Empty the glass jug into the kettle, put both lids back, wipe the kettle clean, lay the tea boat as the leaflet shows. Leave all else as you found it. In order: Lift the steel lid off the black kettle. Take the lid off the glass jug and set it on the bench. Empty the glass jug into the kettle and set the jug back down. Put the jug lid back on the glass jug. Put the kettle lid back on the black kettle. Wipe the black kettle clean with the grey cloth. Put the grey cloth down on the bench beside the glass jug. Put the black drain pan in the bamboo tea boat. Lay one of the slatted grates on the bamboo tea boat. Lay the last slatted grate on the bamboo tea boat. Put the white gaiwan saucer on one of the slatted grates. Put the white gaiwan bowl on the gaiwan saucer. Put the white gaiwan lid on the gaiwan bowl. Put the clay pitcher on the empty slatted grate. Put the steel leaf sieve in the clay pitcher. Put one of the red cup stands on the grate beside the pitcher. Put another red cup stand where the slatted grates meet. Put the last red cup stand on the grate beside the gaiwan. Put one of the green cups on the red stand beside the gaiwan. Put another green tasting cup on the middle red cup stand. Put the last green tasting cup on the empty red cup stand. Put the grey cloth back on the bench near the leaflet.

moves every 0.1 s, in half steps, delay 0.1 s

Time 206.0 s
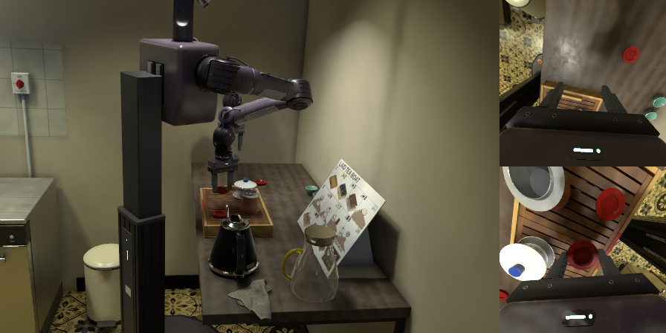C518 R477672690500600499421500438059e543569674 L483650763501600499595500533073e428545797

R494544492e495526497
hold
hold
hold
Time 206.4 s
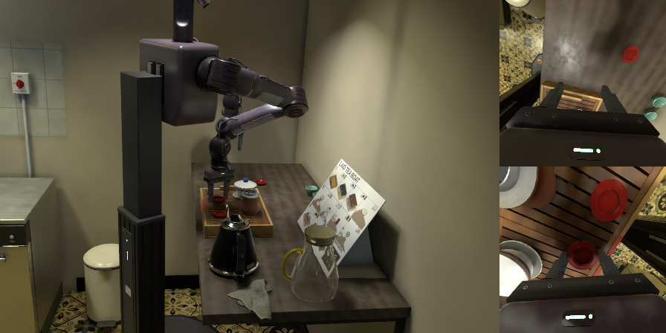C518 R476680689500600499421500439059e540576675 L483650763501600500595500533073e428545797

hold
hold
hold
R500500497
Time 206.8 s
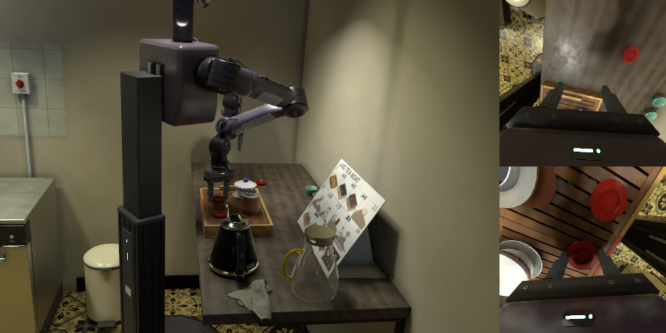C518 R476679689500600499421500439059e540576675 L483650763501600500595500533073e428545797

hold
hold
hold
R499514496503500500500
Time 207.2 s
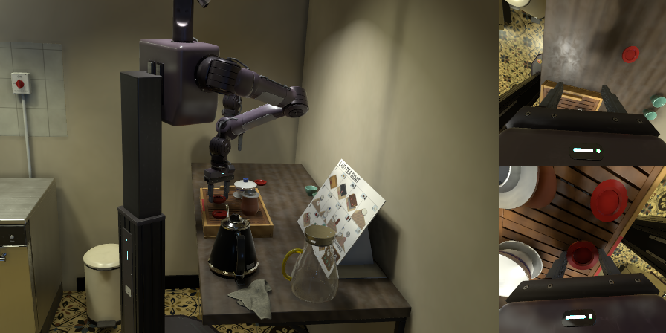C518 R476680689500600499421500439059e541576675 L483650763501600500595500533073e428545797

R499528496e502522480
R499524496e503526475
R500514497500500500515e504520479
Re503510488
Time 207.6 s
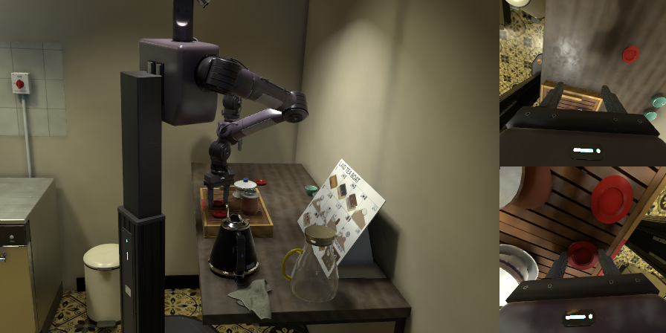C518 R476684689500600500421500439059e541580672 L483650763501600500595500533073e428544797

R499500498
hold
hold
hold
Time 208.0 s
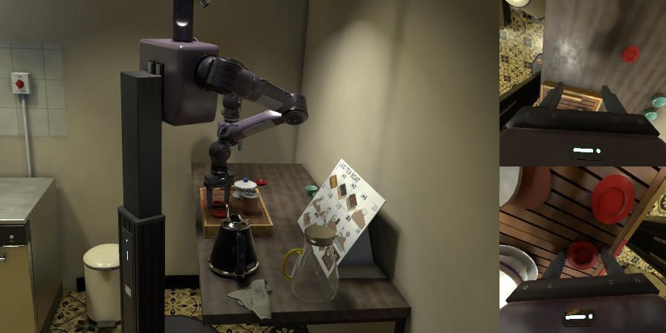C518 R476685689500600500421500439074e541582671 L483650763501600500595500533073e428545797

R500496497 L504504502500500500507
R500482497 L534532524
R499460498 L564562548e554530485
R500422500 L579576560500502500500
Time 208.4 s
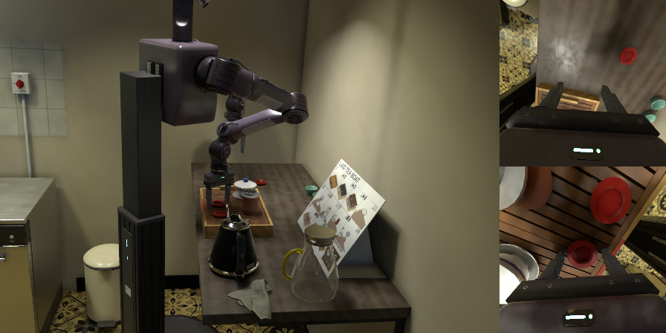C518 R476682688500600500421500438074e541581671 L488655767500600499595500533073e430546797

R500390500e516440513 L583576562
R504386502502500499500e510416525 L582576560
R509400505e512404521 L578574558
R526430520e516420495 L568566553502502499500
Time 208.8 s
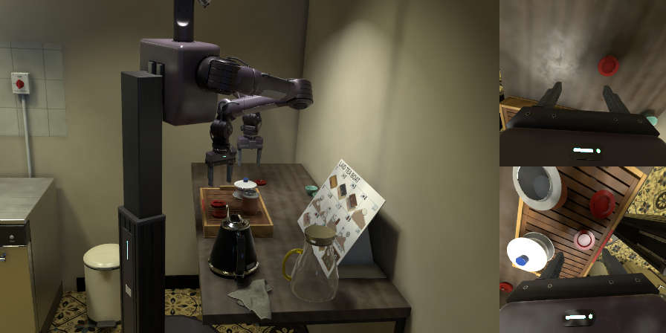C518 R477660690500600501421501438074e544568674 L506673781500600499595501532080e445556791

R544456536 L562558548
R560474549498500501500 L551546538e558550438
R580488564 L529522517
R563496550
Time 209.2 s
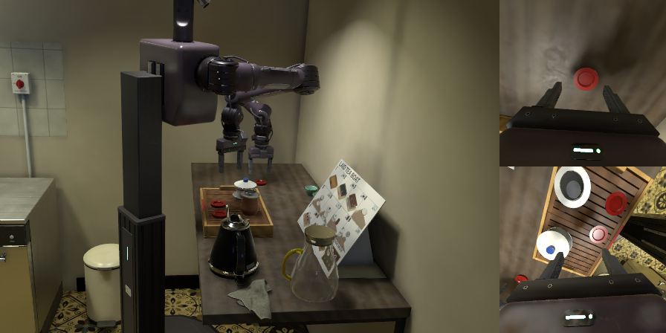C518 R488651699500600501421500438074e548555669 L518685790499600499595501531080e459568779

R491498492 L497498500
R427498444e482510535
R400498424e468498569
R415498432499500498500e462500571
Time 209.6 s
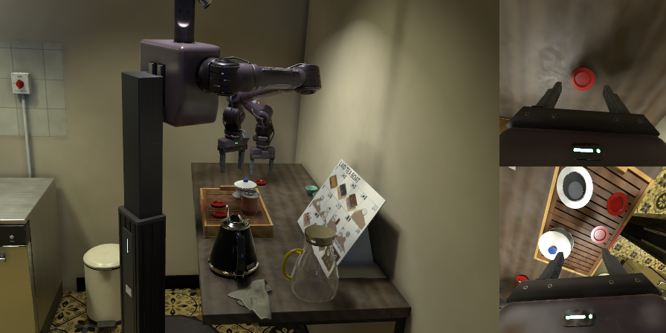C518 R484651695500600501421500438074e548554669 L519685790500600499595500531080e460569778

R456498464e479502538
hold
hold
hold
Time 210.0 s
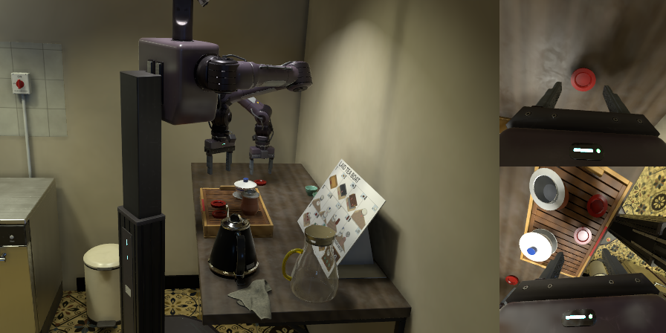C518 R476650689500600500421500438074e542554679 L519685791500600499595500531080e460569777

hold
hold
R495500497 L494494499
R495500497 L494494499
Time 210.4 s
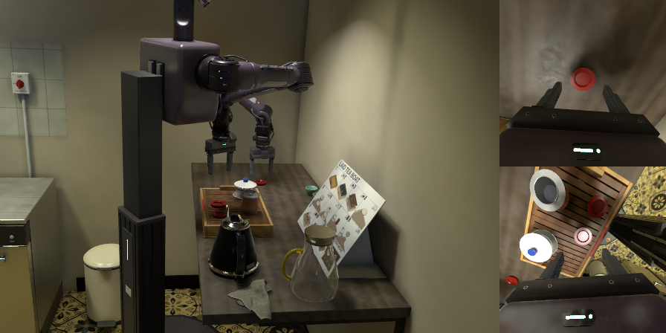C518 R476650689500600500421500438074e542554679 L519685790500600500595500531080e460569777

hold
hold
L500530497502500499500e508540481
L502560496e513572459
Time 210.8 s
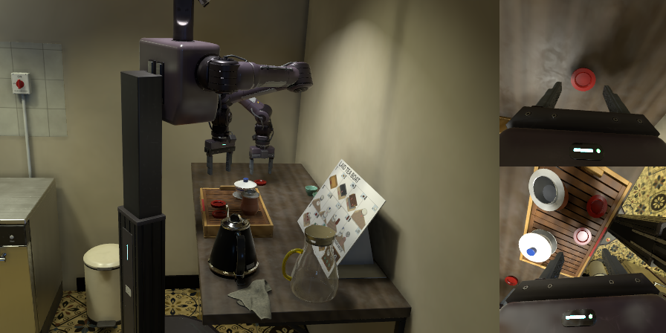C518 R476651688500600500421500438074e542554680 L519685791500600500595500531080e460568777

L499558496e515570452
L500536497502500499471
L497518497
hold
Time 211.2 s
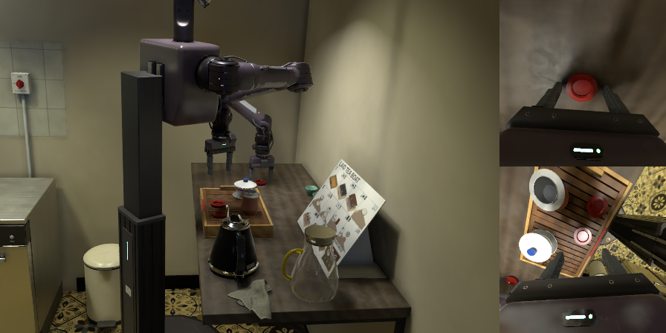C518 R476651689500600500421500438074e542554680 L519696790500600500595500531080e461580770

hold
hold
hold
hold
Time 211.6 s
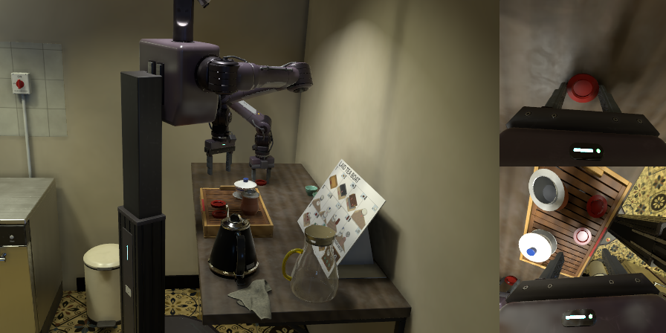C518 R476651688500600500421500438074e542555680 L519697790501600500595499531059e462581770

hold
R506498501 L496496498
R545498508 L496492498500500500490
R584500515 L493484495
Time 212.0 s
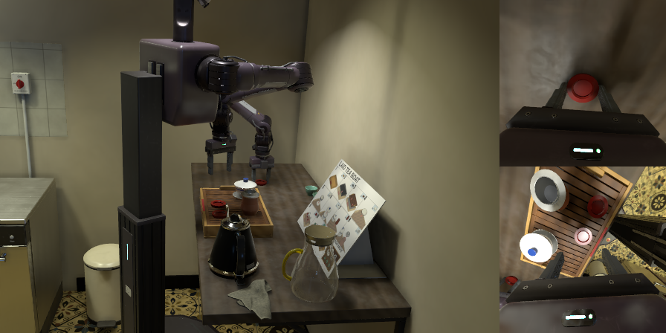C518 R477650689500600500421500438074e543554679 L519696791501600500595499531059e462581770

R598500516 L484464477e477476542
R594498515 L475442456e459462561
R591496514 L465430441e458456559
R595496516e514474422 L454434427498500501500e458460547
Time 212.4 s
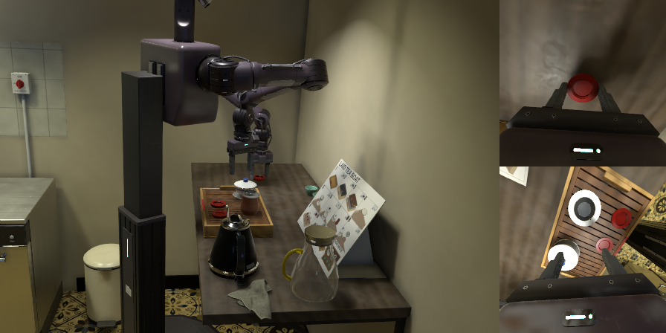C518 R499650693500600500421500438074e552549658 L516687784501600501595499531059e456575779

R602498515e508478430 L448444416e465470533
R608498513e505484439 L446452410e472476525
R609498508 L445460406
R607496506 L444468404
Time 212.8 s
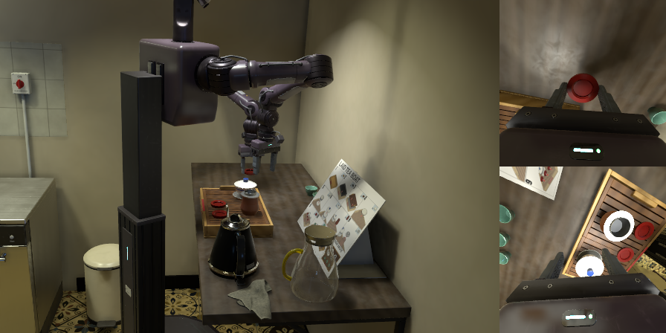C518 R522650696500600500421500438074e554544642 L505675766501600501595499531059e446567788

R592496487 L441478404
R571494461e496512434 L439486405
R541496459e496516444 L438494404e509512492
R515498477 L438504401e519516485
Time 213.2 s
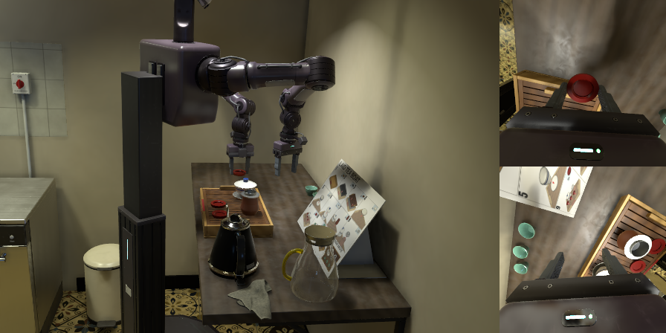C518 R541649691500600500421500438074e553544629 L492671745501600500595499531059e444568790

L439512405
L439522408
L439528411
L441532411
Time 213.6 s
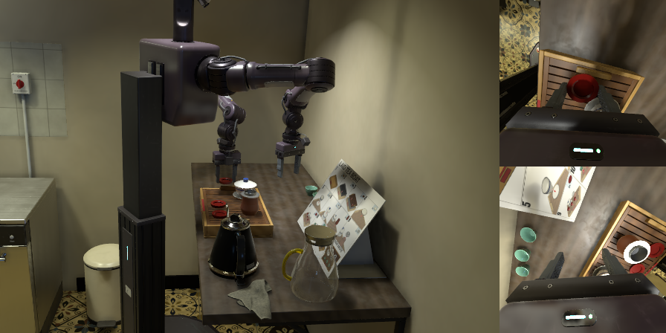C518 R542649690500600500421500438074e553545626 L479675724500600500595500531059e448574785

L456524433
L479510471
L493502495
hold
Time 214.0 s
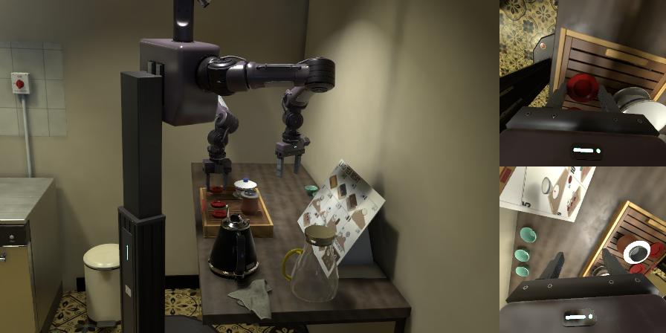C518 R542649689500600500421500438074e553545626 L472679713500600501595500531059e452582779

R497498503
L498498501
L500498500
R498498501 L501500502
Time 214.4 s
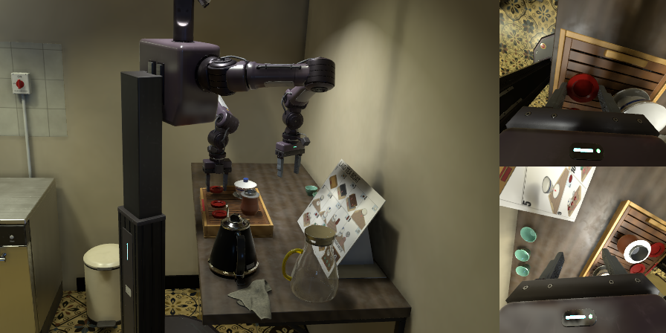C518 R542649690500600500421500438074e553545626 L472679713500600500595500531059e452582779

R498498501
hold
hold
L497516500e502502499
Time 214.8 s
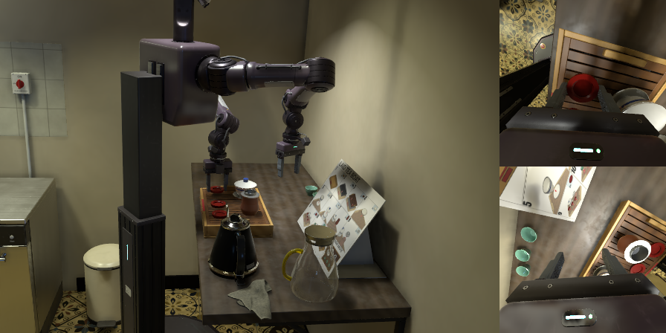C518 R542649690500600500421500438074e553545626 L473679714500600500595500531059e452582779

R497498500 L496530498e499510496
L496526498e497510497
L497516500499500498515
hold
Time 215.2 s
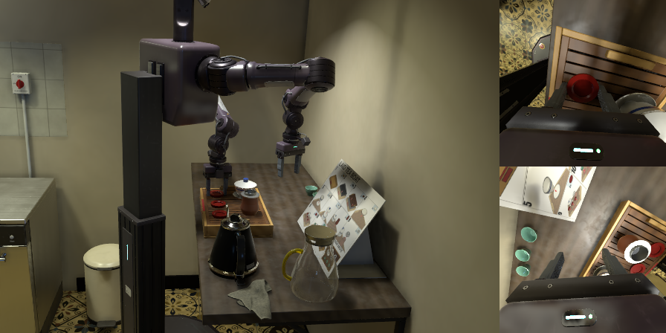C518 R543649690500600500421500438074e553545626 L473684713500600500595500531059e452583778

hold
hold
hold
hold
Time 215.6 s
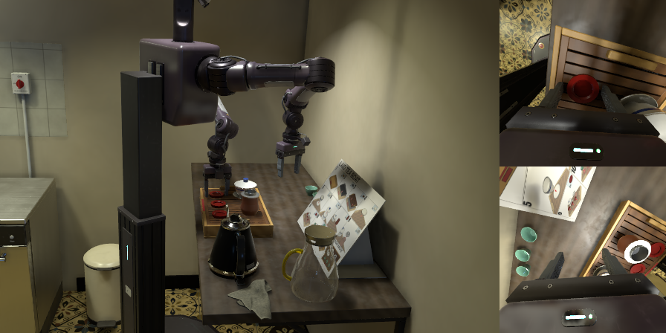C518 R543649690500600500421500438074e553545626 L472685714501600500595500531074e452584778

R501500502500504500503 L496496498
R520514515500524500500 L496482498
R539528530500548500500 L497460500
R549536535500558500500 L498424501e510460512
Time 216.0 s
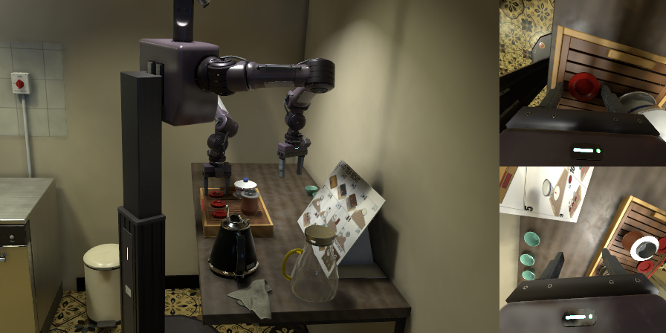C518 R546652692500600500414500449077e553546627 L472682713500600500595500531074e452583778

R552536536500558500500 L501392502e532418511
R550534534500558500500 L503388503e539392507
R549534532500558500500 L508398509e528386506
R549534532500558497500 L530422527e506400511
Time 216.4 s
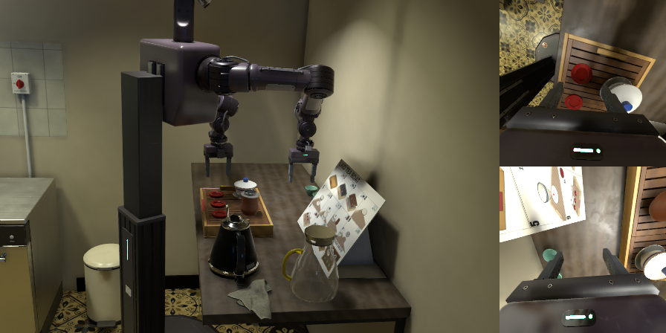C518 R558660700499600500400499492077e554551636 L473660714501600500595499531074e457568780

R549534535500558497500 L556448550e485428520
R548536538500558500500 L578474568
R551536538502558499500 L578492568
R550536534502556499500 L517498517
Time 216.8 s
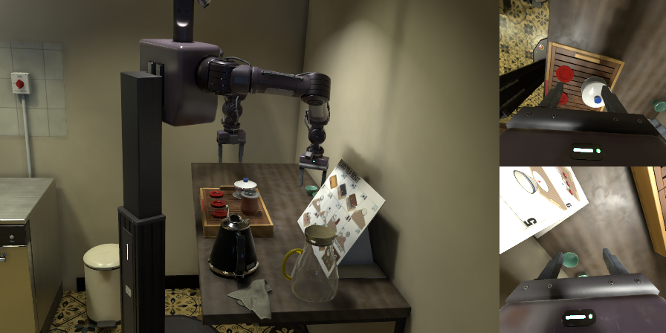C518 R570668708499600500407499536077e554559646 L487651725500600500595500531074e455551784

R550534534502556499500 L448498457
R546532532499558498500 L409498425
R543530527499554498500 L409498425e534502472
R525518518502532499500 L444500455e527490476
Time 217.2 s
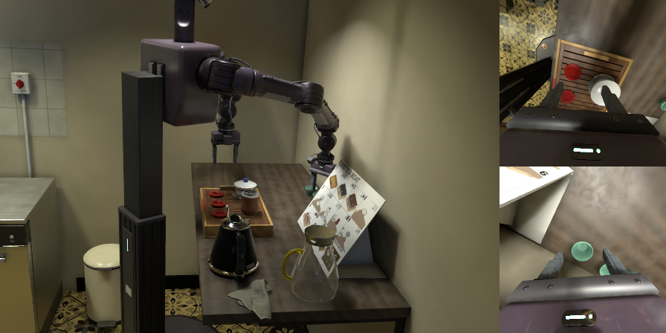C518 R582677716499600499431500573077e550568658 L477651717501600500595500531074e457553783

R508504507502510499500 L480500488
hold
hold
R496524501
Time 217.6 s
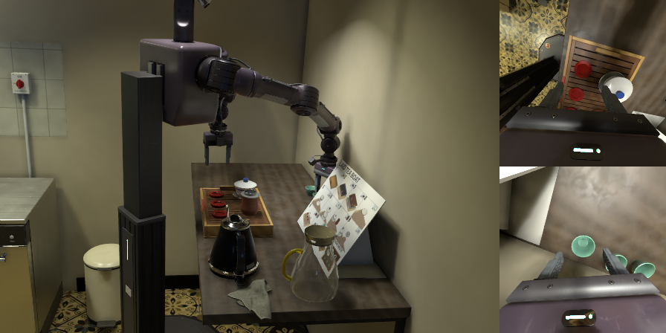C518 R584678717499600500438500579077e548572663 L472651714500600500595500531074e460552779

R496548501500500497500
R494552499
R497542500
R496532498
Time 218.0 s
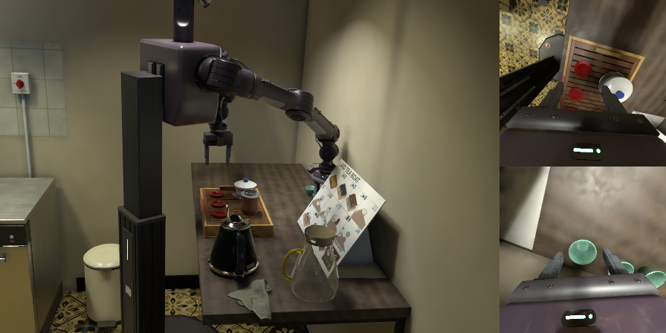C518 R584688718500600500438500579077e544577668 L472651714500600500595500531074e460552779

R494520499500500500470
R496508498
hold
hold
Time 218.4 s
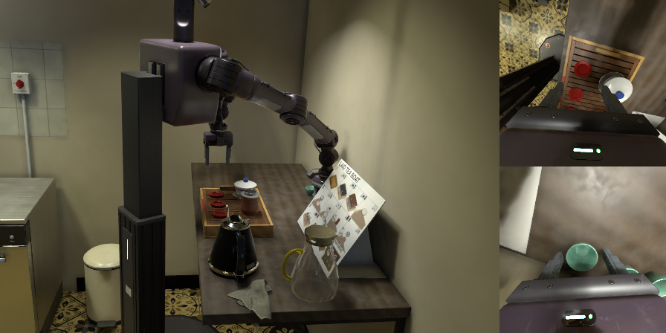C518 R584692718500600500438500579077e540582672 L472651714500600500595500531074e460552779

hold
hold
hold
hold
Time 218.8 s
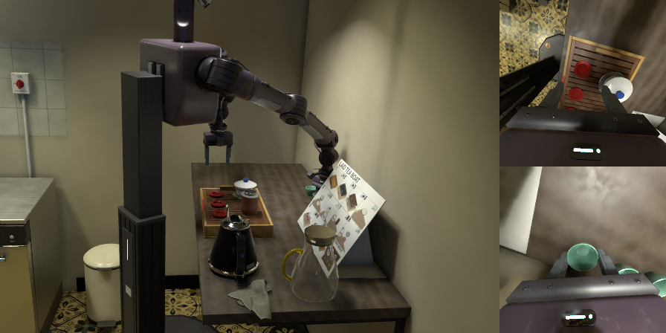C518 R584692718500600500438500579055e540582672 L472651714500600500595500531074e460552779

L498498507
R495490497499500498490 L496498549
R490482498499498498500 L492500596
R465468508500494500500e526468474 L487498618500500500500
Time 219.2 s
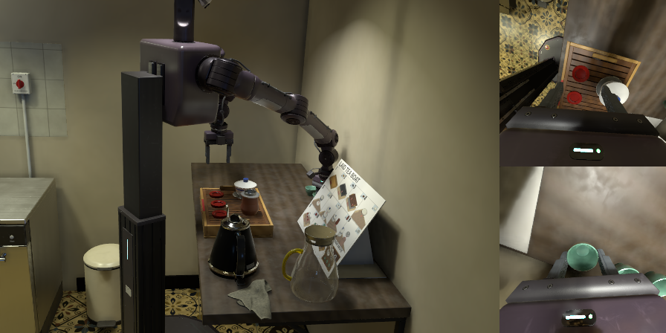C518 R584692718501600500438501579055e540581672 L472650721500600500595500531074e456551783

R434458517500486500500 L485498622
R414462520500482500500 L484498621
R404472524501480502500 L483498616
R399478525501478502500 L482496615e397482521
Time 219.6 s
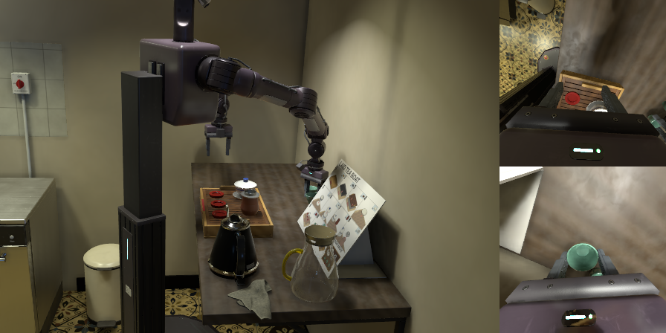C518 R570684722501600500430501572054e547574664 L470650748500600499595500531074e431547797

R399480527500476500500 L480496616e400496513
R400478526498478501500 L476496617e407514505
R400478526498478501500e491490528 L469498615e416510501
R399480525500478500500e489492532 L465498613e427502495
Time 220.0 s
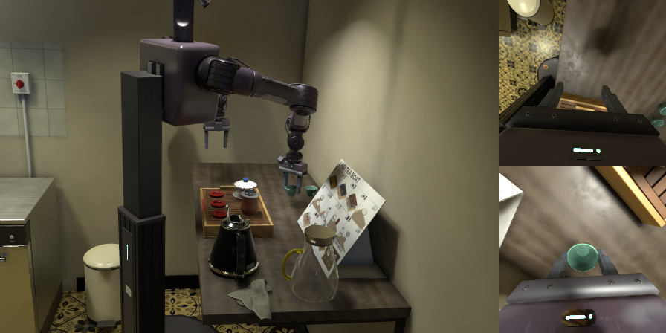C518 R548680728501600500419500559054e547572664 L465650774500600499595500531074e407546800

R398478520500478500500 L462496603e440508492
R399478517500478500500 L474496560
R399478517501478502500
R399480509500478503500
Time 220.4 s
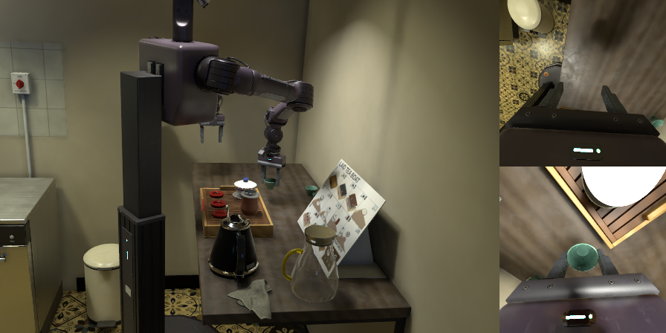C518 R525675734501600500410501544054e545570671 L459650792501600499595500531074e393547799

R400480503500476500500 L503498495
R399480496500476500500
R398478487500478500500e476498537
R398478475500478500500e479494532
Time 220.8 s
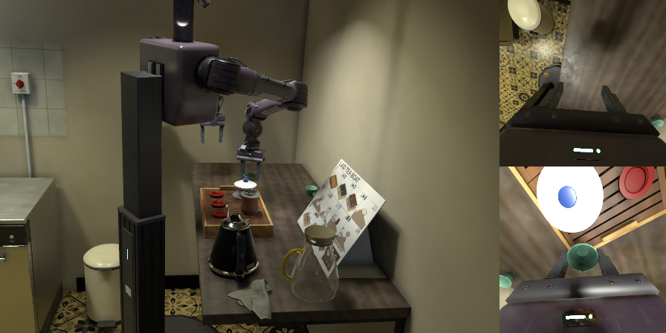C518 R503671735500600500404500527054e541571678 L459650792500600500595500531074e393547799

R405480461500478500500
R413482446498482501500
R425484435500484503500
R432488431501484502500e491492515
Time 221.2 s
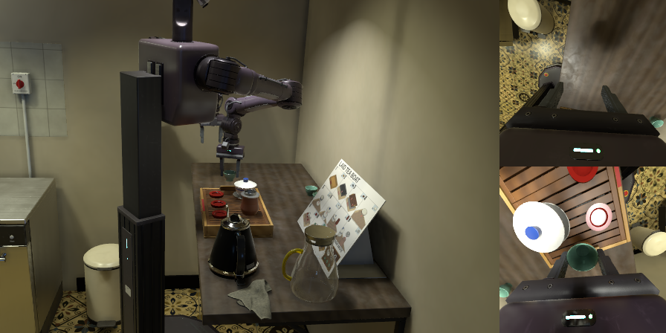C518 R483667726500600500401500512054e537571683 L459650792500600500595500531074e393547799

R442500431500486500500e486482524
R462526453500492500500e483504517
R482548478498496501500
R494538492
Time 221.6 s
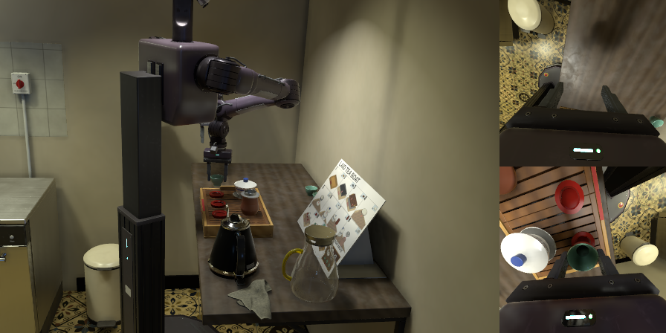C518 R472670714500600500400500504054e534571687 L459650792500600500595500531074e393547799

hold
hold
hold
hold
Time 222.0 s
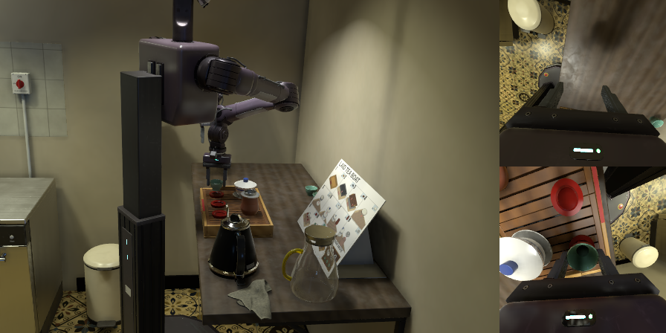C518 R472674714500600500400500503054e533574686 L459650792500600500595500531074e394547799

hold
R500500497 L499498496
R502500496
L501498494
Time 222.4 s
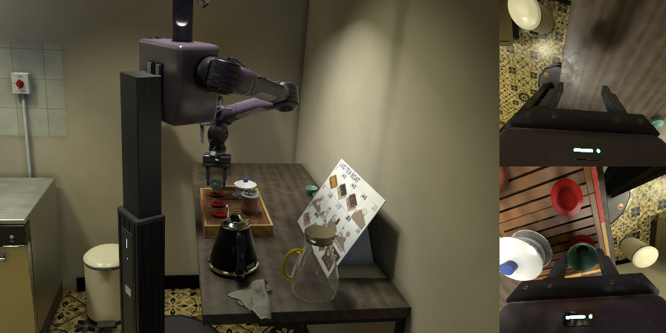C518 R472674714500600500400500503054e533574686 L459650791500600500595500531074e393547799

hold
hold
hold
R500516497502500499500
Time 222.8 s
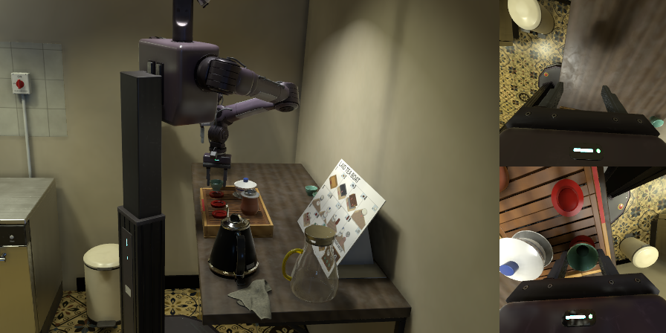C518 R472674714500600500400500503054e533574686 L459650791500600500595500531074e394547799

R502530499
R502526499
R500514497500500500515
R500506497
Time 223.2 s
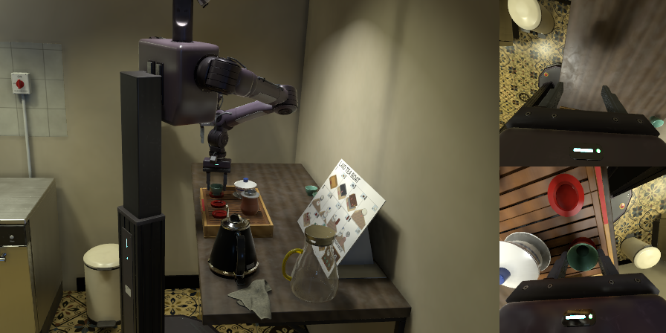C518 R472679714500600500400500503054e532576686 L459650791500600500595500531074e394547799

hold
hold
hold
hold
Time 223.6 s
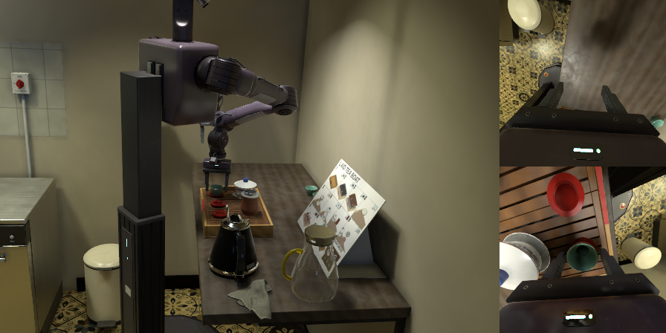C518 R472679714500600500400500503070e532577686 L459650791500600500595500531074e394547799

R500494497
R500474497
R502450499
R508430504e514454504
